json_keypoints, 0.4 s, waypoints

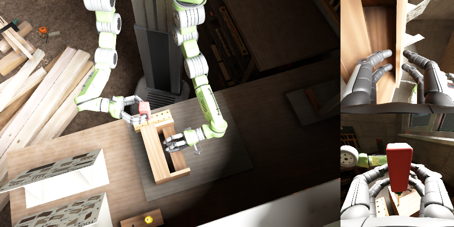R 486 97 1153, -12 98 -14, 99 12 4, 35, tips 19 -22 145, 18 28 147, -18 28 147, -18 -22 144. L 567 219 974, 51 -83 -24, 12 -21 97, 23, tips 19 19 147, 18 -20 146, -18 -19 146, -18 19 147. Base. Camera 888 334 2208, -37 -11 -92, -24 97 -2
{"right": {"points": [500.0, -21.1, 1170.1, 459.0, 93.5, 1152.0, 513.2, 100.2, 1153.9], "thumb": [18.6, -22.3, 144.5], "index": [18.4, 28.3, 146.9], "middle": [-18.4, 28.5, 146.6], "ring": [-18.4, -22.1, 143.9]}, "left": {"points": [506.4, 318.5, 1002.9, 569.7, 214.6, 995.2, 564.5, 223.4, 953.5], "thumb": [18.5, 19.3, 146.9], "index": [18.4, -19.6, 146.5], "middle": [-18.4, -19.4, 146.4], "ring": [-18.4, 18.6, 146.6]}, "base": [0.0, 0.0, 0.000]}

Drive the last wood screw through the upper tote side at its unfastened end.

{"right": {"points": [500.3, -20.5, 1169.0, 466.6, 95.0, 1150.8, 506.5, 99.8, 1151.6], "thumb": [18.6, 14.1, 125.1], "index": [18.4, -26.4, 110.9], "middle": [-19.4, -26.3, 112.9], "ring": [-18.4, 25.4, 113.8]}, "left": {"points": [506.9, 318.5, 1002.3, 570.2, 214.5, 995.0, 565.0, 223.5, 952.6], "thumb": [18.5, 19.5, 146.9], "index": [18.4, -19.8, 146.8], "middle": [-18.4, -19.7, 146.7], "ring": [-18.4, 18.7, 146.6]}, "base": [-0.8, 0.1, 0.000]}
